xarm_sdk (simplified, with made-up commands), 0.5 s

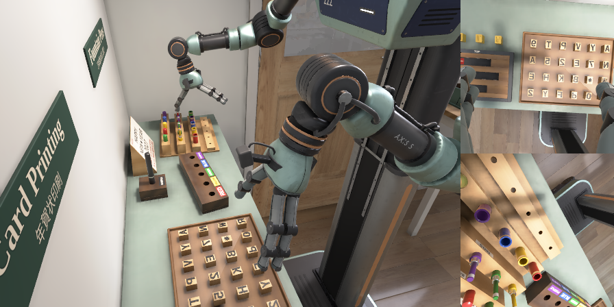R 353 -466 120, -27 16 -95, -81 50 31, 126, tips 0 -103 125, 12 102 129, -12 102 129. L 401 267 268, 37 0 -93, 0 -100 0, 126, tips 0 75 145, 12 -74 147, -12 -74 147. Base. Camera 527 576 625, -22 -80 -56, -96 27 0
right.set_servo_cartesian([353.3, -465.6, 120.4, 161.7, -0.3, -121.4])
right.set_gripper_position(850)
right.move_thumb(0.0, -102.6, 125.1)
right.move_index(11.5, 101.8, 128.9)
right.move_middle(-11.5, 102.2, 129.1)
left.set_servo_cartesian([400.6, 267.4, 268.0, 179.8, -21.8, -0.1])
left.set_gripper_position(850)
left.move_thumb(0.0, 75.1, 145.4)
left.move_index(11.5, -74.1, 146.5)
left.move_middle(-11.5, -74.1, 146.5)
base.move(0.0, 0.0, 0.0)

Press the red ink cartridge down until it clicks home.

right.set_servo_cartesian([345.8, -465.1, 107.4, 157.3, -0.6, -121.5])
right.move_thumb(0.0, -101.6, 125.7)
right.move_index(11.5, 101.8, 129.0)
right.move_middle(-11.5, 102.5, 128.8)
left.set_servo_cartesian([401.4, 266.3, 268.2, 179.9, -21.8, -0.1])
base.move(0.1, 0.0, 0.0)
